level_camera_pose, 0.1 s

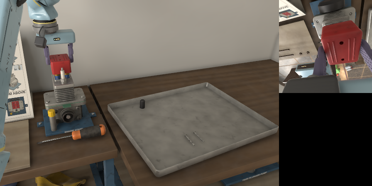R -262 294 731, -1 100 0, 93 1 36, 56. Base. Camera 507, 1 48 88, 100 -3 0
R435573433499600500593501536056 B500500500

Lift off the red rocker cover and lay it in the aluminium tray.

R435568433499600500593501536050
